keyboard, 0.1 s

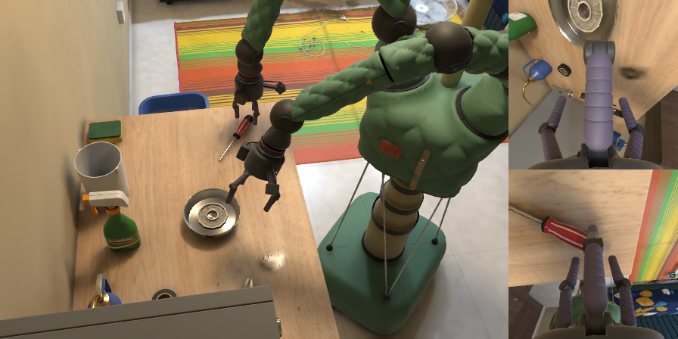R 0 1166 1140, 0 100 0, -54 0 84, 57. L -8 1045 738, -38 88 -28, 70 47 54, 102. Camera 1203, 1 78 62, 100 -1 0

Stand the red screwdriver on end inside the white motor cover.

R> f3
